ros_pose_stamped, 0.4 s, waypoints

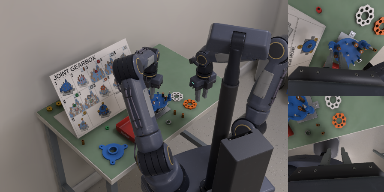R 335 -145 130, 0 0 -100, 20 -98 0, 30. L 481 40 85, -1 0 -100, -72 -70 0, 16. Base. Camera -775 595 1282, 69 -29 -66, -39 -92 0
right_pose: {position: {x: 0.3351, y: -0.1452, z: 0.1303}, orientation: {x: 0.995, y: 0.098, z: -0.001, w: 0.002}}
right_gripper: {position: 0.0296}
left_pose: {position: {x: 0.4814, y: 0.0397, z: 0.0846}, orientation: {x: 0.921, y: -0.390, z: -0.004, w: 0.001}}
left_gripper: {position: 0.0157}
base: {forward: 0.0000, left: 0.0000, turn_left: 0.000}

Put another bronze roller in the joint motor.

right_pose: {position: {x: 0.3570, y: -0.1034, z: 0.0836}, orientation: {x: 0.988, y: 0.153, z: -0.001, w: -0.002}}
right_gripper: {position: 0.0266}
left_pose: {position: {x: 0.4747, y: 0.0684, z: 0.1197}, orientation: {x: 0.933, y: -0.359, z: -0.002, w: 0.001}}
left_gripper: {position: 0.0267}
